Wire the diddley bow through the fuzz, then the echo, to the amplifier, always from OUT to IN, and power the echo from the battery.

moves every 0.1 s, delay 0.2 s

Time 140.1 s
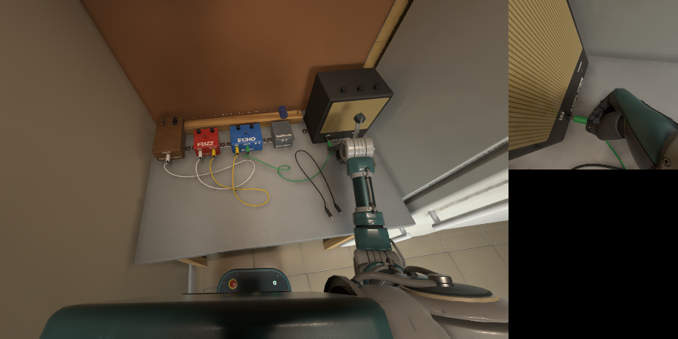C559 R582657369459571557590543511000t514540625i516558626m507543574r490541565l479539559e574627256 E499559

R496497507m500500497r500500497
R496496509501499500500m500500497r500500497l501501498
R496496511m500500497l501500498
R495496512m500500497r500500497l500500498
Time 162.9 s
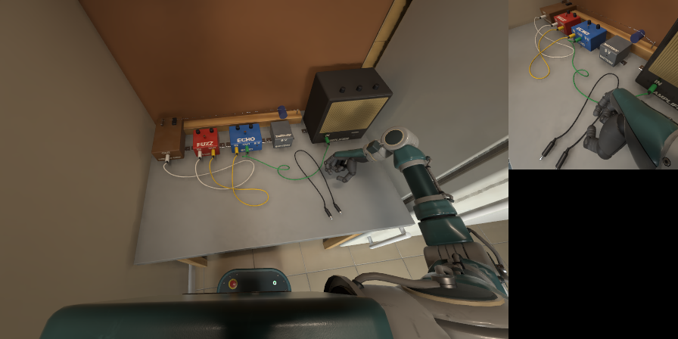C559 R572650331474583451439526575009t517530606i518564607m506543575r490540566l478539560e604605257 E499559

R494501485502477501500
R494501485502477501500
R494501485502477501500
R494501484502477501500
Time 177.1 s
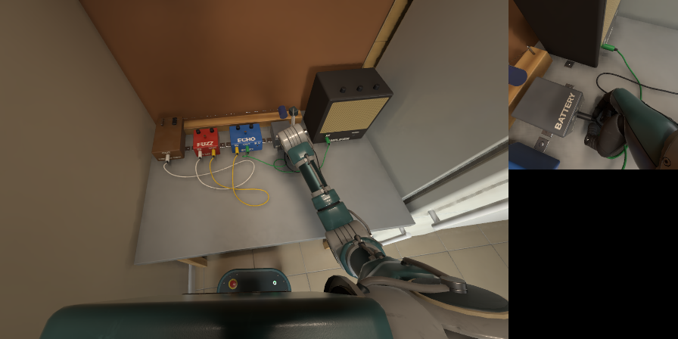C559 R533660369456581538590543512003t517534606i518560608m506544574r490540566l479539559e562625271 E499559

Rt500502500i500499499
Rt500503500
R499500500t500503500
R499500501t501500499i501497499
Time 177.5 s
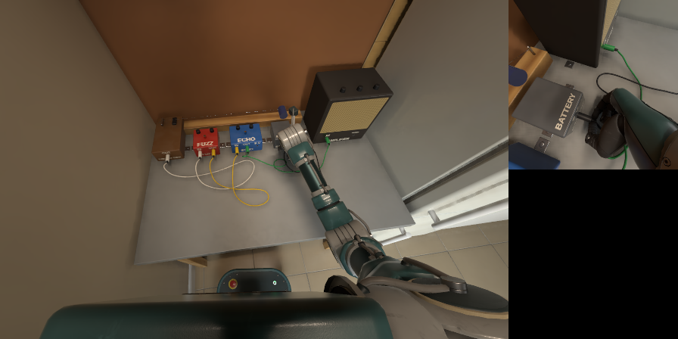C559 R533660369456581538590543512000t517536606i518557608m506544574r490540566l479539559e561625271 E499559

R499499502t501503497i501493497m500500497r500500498l500500498
R498498504r500500497
R497497506t501505497i501494497m500500497r500500497l501500497
R496497507t501506497i501493497m500500497r500500497
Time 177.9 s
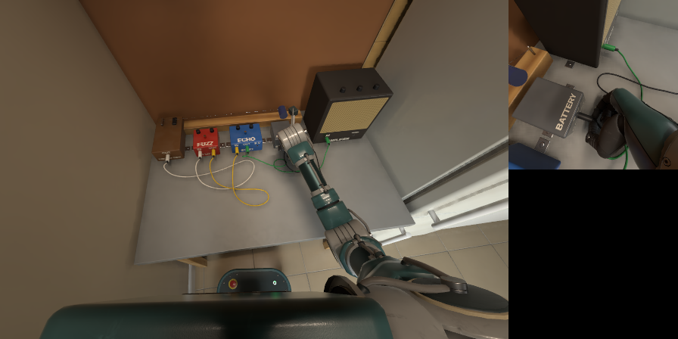C559 R533660369456581538590543512000t517537605i519555607m506544572r490540564l479539558e561625272 E499559

R496496508t502507497i502492496m500500497r500500497l501501497
R496496509t502508496i502491495m500500497r500500497
Rt502509496i502490495m500500497r500500497l500500498
Rt503510495i501489494l500500498
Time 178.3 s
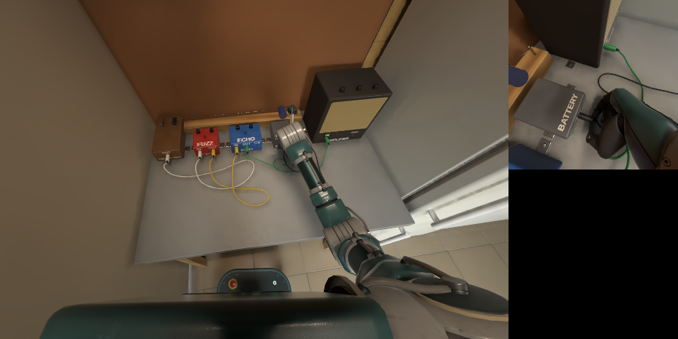C559 R532660371456582537590543511000t516537605i519556607m506544568r490540561l479540555e560625274 E499559

R497496504t504506497i500493496m500500501r500500501l501500500
R498496502t504498501i498499498m500499505l500500503
R499497499t503494502i497506500m500499507r500501505
R500499496t504493502i499507500m500500506r500500504
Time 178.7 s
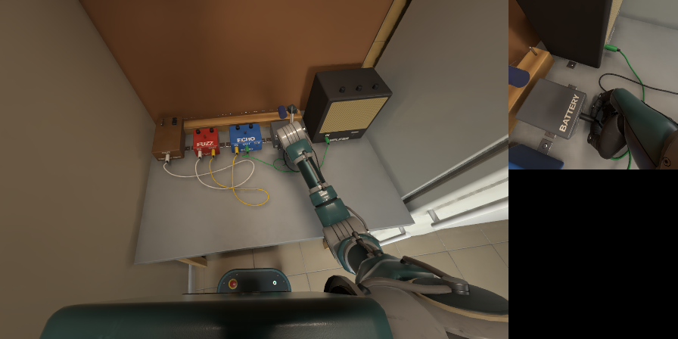C559 R532660371456582538590543511000t514537604i521557608m506544567r490540559l479540554e560625274 E499559

R501500495t502494502i498506500r500500504l500500502
Rt500498501
Ri499500500r500500502l500500502
Rl500500502
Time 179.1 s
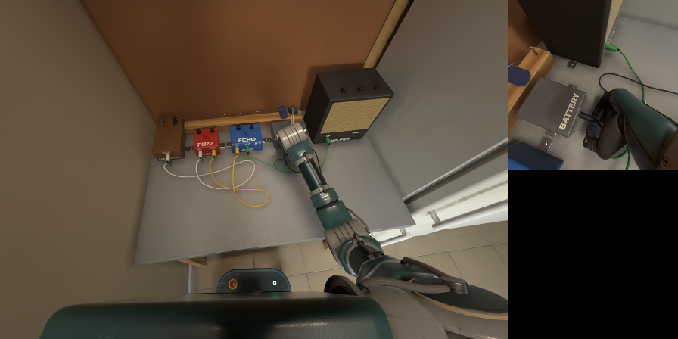C559 R533659370456581538590543512009t518530607i518564608m506544574r491540564l479539557e561625272 E499559

Rt500501499
hold
hold
R500499498
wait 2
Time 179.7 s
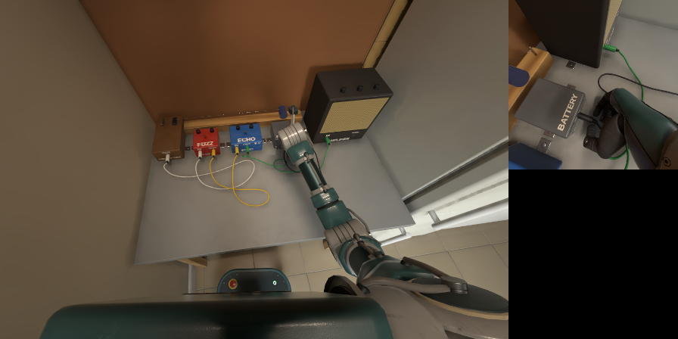C559 R533659370456581538590543512009t517530606i518564608m507544574r491540566l479539559e561625272 E499559

hold
R500491493500498499500t500499500
R501483486500495499500
R503479481501488499500e522498490
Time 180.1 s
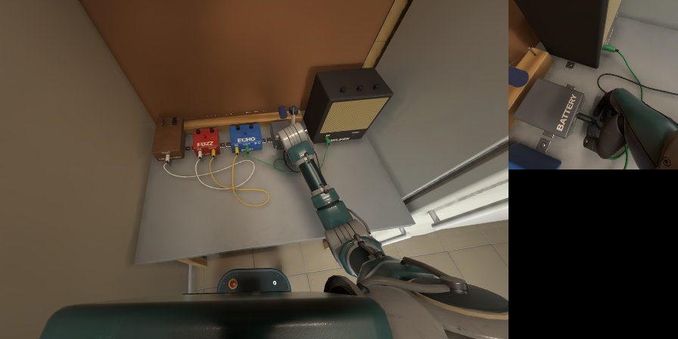C559 R533659369456581538590543512008t517530606i518564608m507544574r491540566l479539559e561625271 E499559

R506481480501481498500
R509488482501477497500
R510495485501477497500
R510499488501477497500
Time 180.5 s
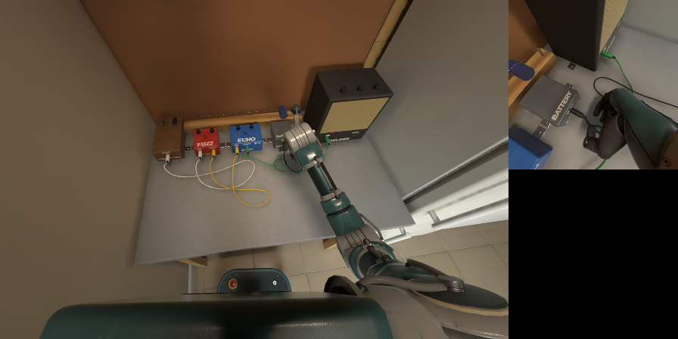C559 R535652363452582532587541527009t517530606i518564608m507544574r491540566l479539559e569625268 E499559

R511499488501477498500
R511500488502476498500
R511500488502476498500
R511500488502477498500
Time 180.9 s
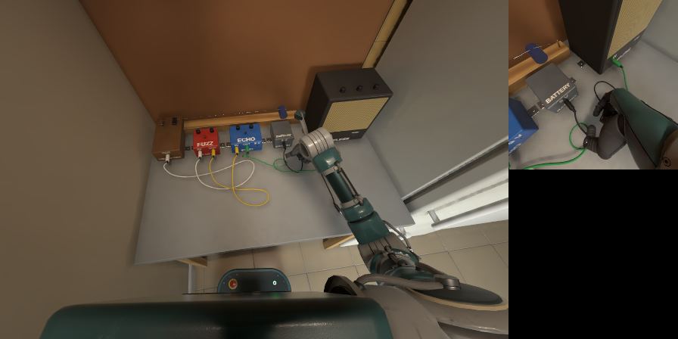C559 R539651357448584516575537554009t517530606i518564608m507544574r491540566l479539559e581622262 E499559

R511500488502477498500
R510500488503477499500e528482491
R510500488503477499500
R511500488503477499500
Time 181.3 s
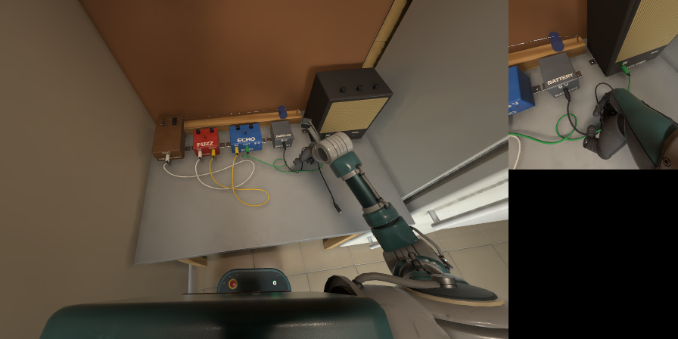C559 R544651352448585500554533578009t517530606i518564608m507544574r491540566l479539559e592616258 E499559

R510500488503477499500
R510500488503477499500
R510500488503477500500
R510499488503477500500
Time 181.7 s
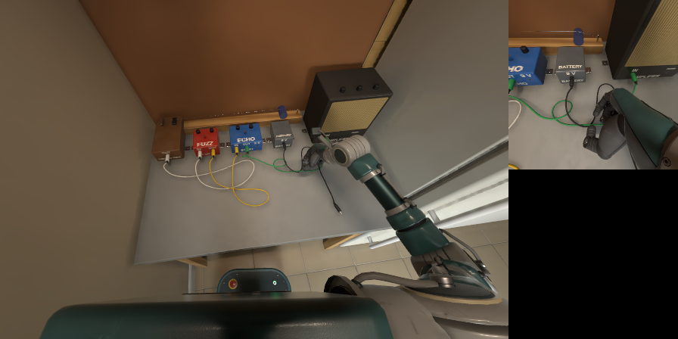C559 R548651347451586487526528593009t517530606i518564608m507544574r491540566l479539559e602609255 E499559

R510500487503477500500
R510500488503476500500
R510500488503476501500
R510499488503477501500
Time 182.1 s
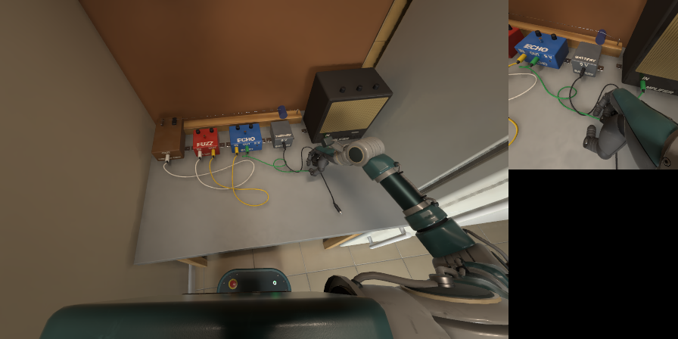C559 R553652342458587476494524597009t517530606i518564608m507544574r491540566l479539559e608602253 E499559

R510500487503477501500
R510500487503477501500
R509500487502476501500
R509500487502476502500
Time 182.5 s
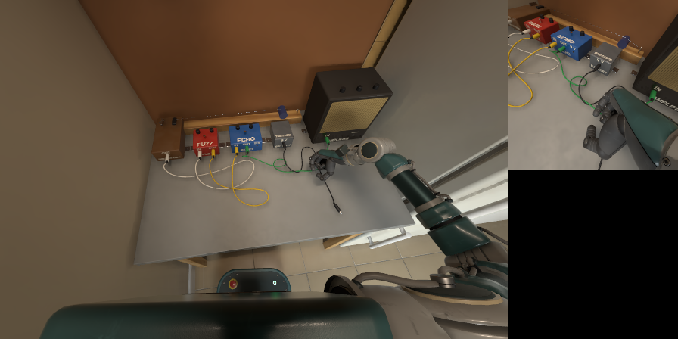C559 R558652337467588467462520590009t517530606i518564608m507544574r491540566l479539559e610599254 E499559

R509500487502477502500
R510500487502477502500
R510500487502477502500
R509500487502476502500
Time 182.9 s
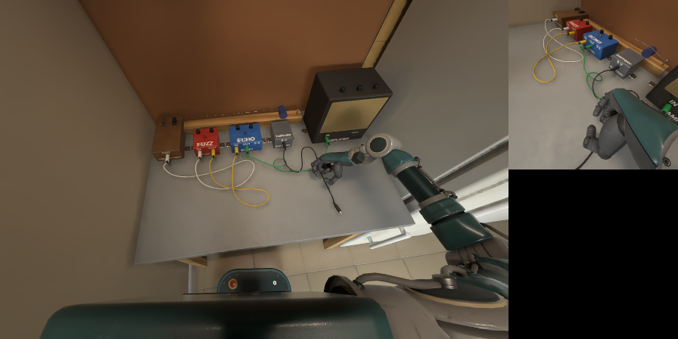C559 R562652331477589460433515573009t517530606i518564608m507544574r491540566l479539559e611598256 E499559

R509500487502476502500
R509499487501477503500
R510500487501477503500
R510500487501477503500
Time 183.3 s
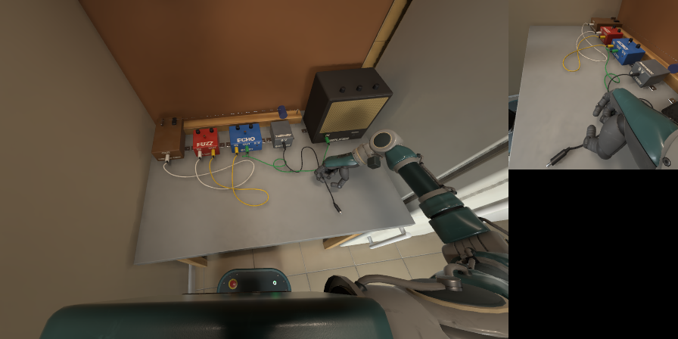C559 R567652326488590457412511547009t517530606i518564608m507544574r491540566l479539559e610597259 E499559

R509500487500476503500
R509500486500477503500
R509500487500477502500
R509502488500477502500
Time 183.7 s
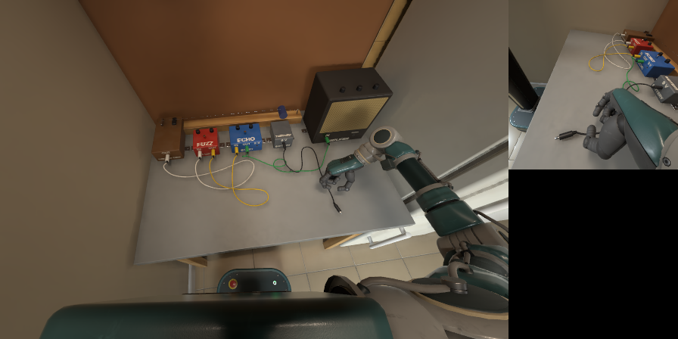C559 R572653321499590456401506516009t517530606i518564608m507544574r491540566l479539559e608597263 E499559

R506505490499477503500
R503509493499480503500e494499514
R500511496499483502500e495497515
R500509498500488501500e496496513
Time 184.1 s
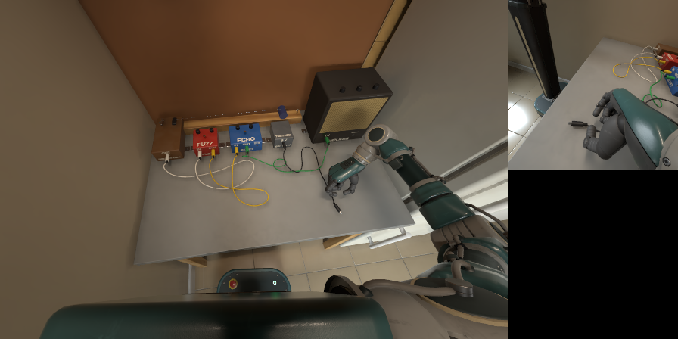C559 R576654316510590457402502483009t517530606i518564608m507544574r491540566l479539559e607597266 E499559

R499507499500492500500e497498509
R499503499500496500500e498498506
hold
hold
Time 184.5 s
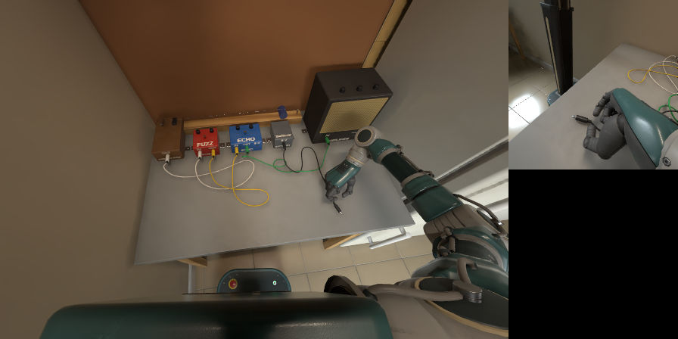C559 R577658315516590459407500464009t517530606i518564608m507544574r491540566l479539559e605596271 E499559

hold
hold
Re503493504
Re507485507
Re508481508
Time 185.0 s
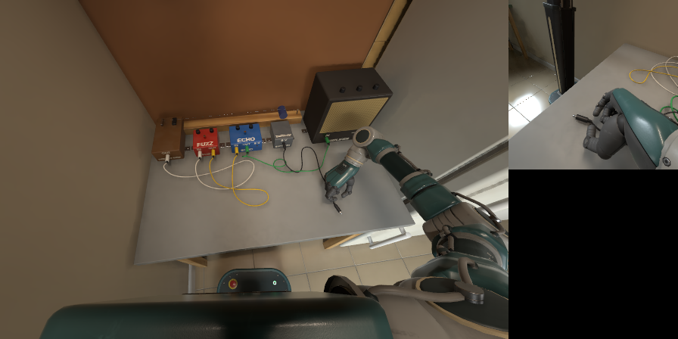C559 R577658316516590459407500463009t517530606i518564608m507544574r491540566l479539559e605596271 E499559

Re507482508
Re506482509
Re505482509
Re504483509
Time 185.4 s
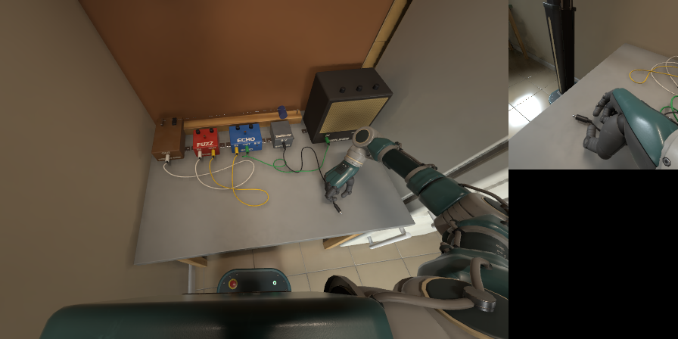C559 R577658316516590459407500463009t517530606i518564608m507544574r491540566l479539559e608589274 E499559

Re503483509
Re502484509
R500499499e501484509
Re500484509
